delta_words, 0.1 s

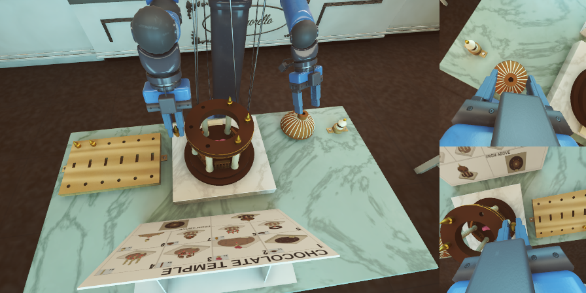R -106 421 313, 3 97 -25, -99 0 -13, 15. L 303 534 500, 25 85 -47, -89 0 -46, 63. Base. Camera 635, 0 85 53, 100 -1 0

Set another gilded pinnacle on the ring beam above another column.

R right 48 up 16 near 16 tipaway 0 close 5 L right 0 B500500500
